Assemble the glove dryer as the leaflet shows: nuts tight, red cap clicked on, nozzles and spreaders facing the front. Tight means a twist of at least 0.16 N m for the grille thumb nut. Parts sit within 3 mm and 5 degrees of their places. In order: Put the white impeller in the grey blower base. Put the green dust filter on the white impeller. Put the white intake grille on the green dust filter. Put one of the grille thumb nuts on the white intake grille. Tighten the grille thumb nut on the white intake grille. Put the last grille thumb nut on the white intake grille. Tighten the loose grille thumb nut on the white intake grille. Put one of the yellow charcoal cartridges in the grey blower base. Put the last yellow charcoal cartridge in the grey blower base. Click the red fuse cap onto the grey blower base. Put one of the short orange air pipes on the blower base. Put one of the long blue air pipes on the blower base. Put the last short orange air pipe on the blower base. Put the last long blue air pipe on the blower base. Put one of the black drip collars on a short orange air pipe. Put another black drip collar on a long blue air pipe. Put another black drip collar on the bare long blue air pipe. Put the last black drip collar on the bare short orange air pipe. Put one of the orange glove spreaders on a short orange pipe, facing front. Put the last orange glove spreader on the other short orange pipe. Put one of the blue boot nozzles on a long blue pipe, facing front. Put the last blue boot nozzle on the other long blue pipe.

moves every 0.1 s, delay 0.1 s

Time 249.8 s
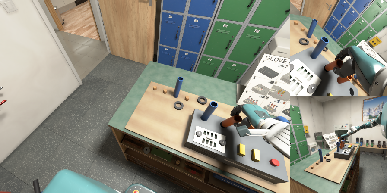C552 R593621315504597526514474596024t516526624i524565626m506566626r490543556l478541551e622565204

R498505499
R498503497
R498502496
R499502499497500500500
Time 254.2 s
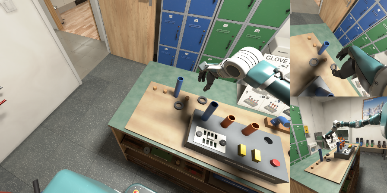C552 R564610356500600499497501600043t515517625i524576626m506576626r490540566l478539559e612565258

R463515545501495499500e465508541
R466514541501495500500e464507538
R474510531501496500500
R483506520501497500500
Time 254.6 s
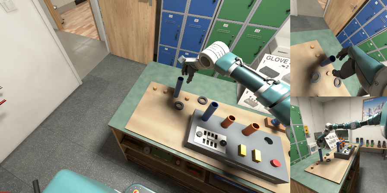C552 R551616372500600499491501600043t515517625i524576626m506576626r490540566l478539559e598567275

R492503510
R496502504
hold
R498500500
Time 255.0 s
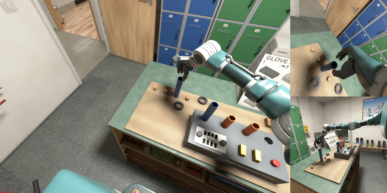C552 R547618377500600500488500599043t515517625i524576626m506576626r490540566l478539559e592568280

R498499500
hold
hold
hold
R499510499
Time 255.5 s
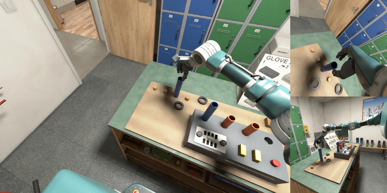C552 R547618378500600500488500599043t515517625i524576626m506576626r490540566l478539559e592568280

R499520499
R499524499
R499518500t500504500i500496500m500496500
R499512500t500506500i500494500m500494500
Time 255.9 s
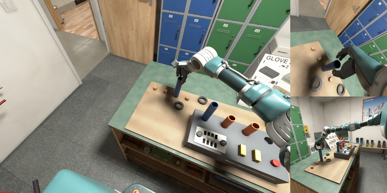C552 R547625378500600500488500599043t515518625i524576626m506576626r490540566l478539559e591572280

R499507499i500493500m500494500
R498503499t499505500i500493500m500494500
Rt499505500i500493500m500494500
Rt500505500i500493500m500494500
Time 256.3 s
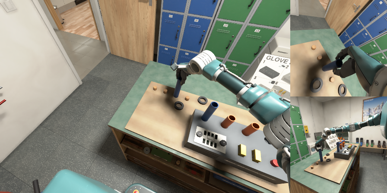C552 R547628378500600500488500599029t515524625i524568626m506568626r490540566l478539559e591574280

Rt500500499i500498499
Rt501507498i500497498m500497498
Rt501513497i499495498m500496497r500500497l501501498
Rt501517496i499493498m500495497
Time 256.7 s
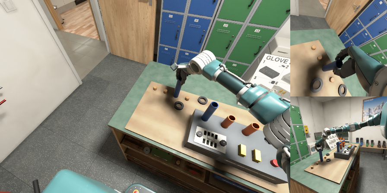C552 R547628378500600500488500599026t515524624i524565625m506565626r490540566l478539559e591574280

R499494499t501515497r500500497l501501497
R499482499m500494498r500500497
R499470499l500500498
R499463499r500500497l500500498e503480503
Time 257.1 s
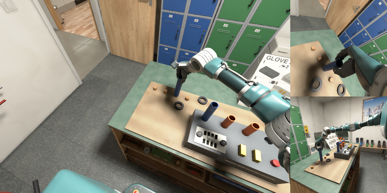C552 R547623378500600500488500599025t515525624i524565625m506566625r490540562l479540556e591572280

R501460497500499500500
R504460494500498500500r500501497l500501498
R512463488501496501500
R522466479502493501500r500501497l500501498
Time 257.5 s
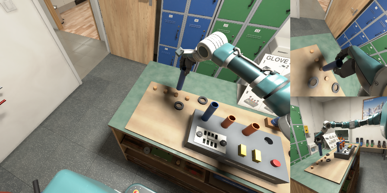C552 R549608376500600501486499599025t515525624i524565625m507566625r490541559l479540553e594565279

R534473470502490502500
R542480463503487502500e536496459
R546487459503485502500r500501499l500501499
R547489458503484502500
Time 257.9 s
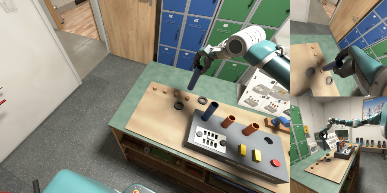C552 R563598364497600504472495596025t515525624i524565625m507566625r490541557l478541552e606562267

R547491458503484503500
R547491459503485503500
R548490459502485502500
R547490458502485502500
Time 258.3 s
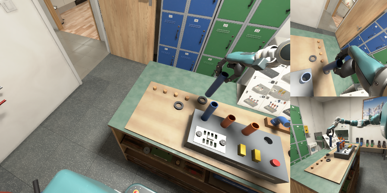C552 R580594350493599508455490589025t515525624i524565625m507566625r490542556l478542551e617563247

R548490458503484502500e510500465
R548490458503484503500e508497468
R548490459503485503500
R548490459503485502500
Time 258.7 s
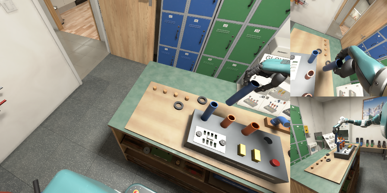C552 R600591334488599510437485576025t515525624i524565625m507566625r490542556l478542551e621563232

R548490459503485502500
R548490458502484502500
R548492458502484502500
R548493459503485502500
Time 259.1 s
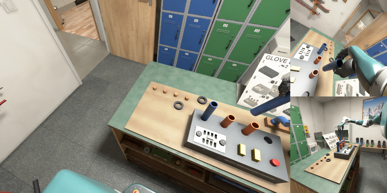C552 R622586316482598511422479558025t515525624i524565625m507566625r490542556l478542551e622562225

R545503461502486502500e499494509
R540518465502487502500e498498514
R531533473501489502500e496504518
R518546483500493501500e496512515
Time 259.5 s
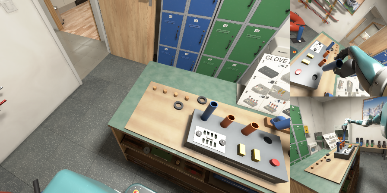C552 R640589301477597512413474542025t515525624i524565625m507566625r490542556l478542551e622561227

R507547492e497514511
R500537497e498511507
R498522498e498508506
R497511499e499504506
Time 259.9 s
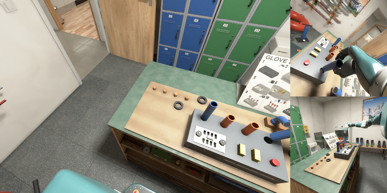C552 R644606298475596511412473538025t515525624i524565625m507566625r490542556l478542551e621566230

hold
R498501499
Rt502514496r499501500
hold
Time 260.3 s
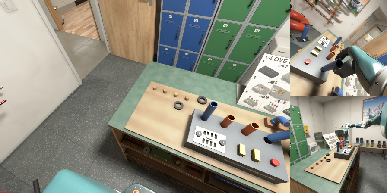C552 R644608298476596511411474538025t515525624i524565625m507566625r490542556l478542551e621567230

hold
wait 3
R496498499
hold
hold
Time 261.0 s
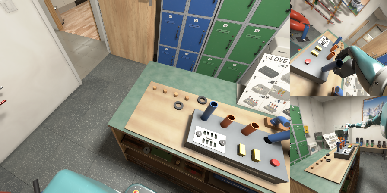C552 R644608298476596511411474538025t515526624i524566625m507566625r490543556l478542551e621567230

hold
hold
R496501499
R495503499
R495504499500499499500
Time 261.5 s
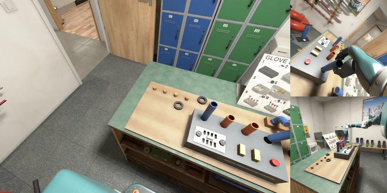C552 R643608298476596511411474538025t515526624i524566625m507566625r490543556l478542551e621567229

R495503500
R496503500
R497502499
R498503499
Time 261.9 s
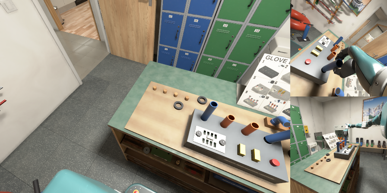C552 R642610298476597510411474537025t515526624i524566625m507566625r490543556l478542551e621568229

R499503499
R500502498
R500501498
R497501499499500497500
